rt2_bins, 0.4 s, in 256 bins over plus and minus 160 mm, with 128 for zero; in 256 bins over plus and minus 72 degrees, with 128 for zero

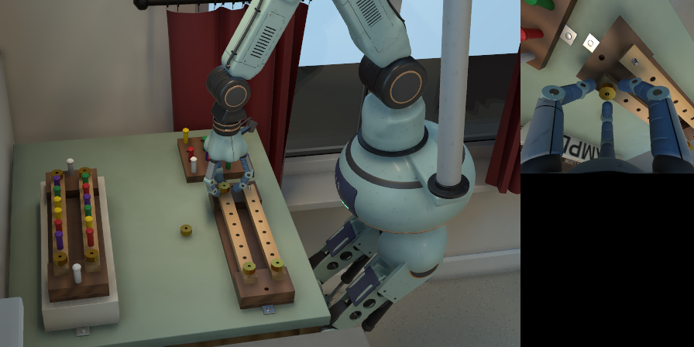R 358 64 70, 1 0 -100, -17 98 -1, 38, tips 0 -27 146, 23 14 146, -23 14 146. Base. Camera 659 1476 1155, -21 -78 -59, -97 22 5

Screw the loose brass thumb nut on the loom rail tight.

0 128 128 128 128 129 196 232 128 139 126 116 120 124 141 120 124 128 128 128
